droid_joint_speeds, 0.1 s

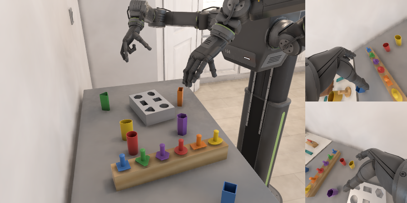R joints 88 52 -71 105 89 -66 78, 540 -111 318, -16 67 -72, 96 -8 -28, 81, tips 13 -11 103, 20 89 104, 5 90 105, -9 33 56, -18 33 50. L joints -23 131 34 119 93 -53 59, 498 236 331, 0 0 -100, -100 0 0, 81, tips 13 10 103, 18 -89 104, 3 -90 105, -11 -90 102, -24 -88 86. Torso joints 777. Base. Camera 900 760 610, -38 -79 -47, -89 45 -4

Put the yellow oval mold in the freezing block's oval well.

[0.89, -0.55, -0.88, -0.12, -0.04, -0.11, -0.08, 0.00, 0.000, 0.000, 0.000, 0.000, 0.000, 0.000, 0.000, 0.000, 0.000, 0.000, 0.000, 0.000, 0.000, 0.000, 0.000, 0.00, 0.00, -0.01, 0.00, -0.01, 0.01, 0.01, 0.00, 0.000, 0.000, 0.000, 0.000, 0.000, 0.000, 0.000, 0.000, 0.000, 0.000, 0.000, 0.000, 0.000, 0.000, 0.000, 0.002, 0.000, 0.000, 0.00]
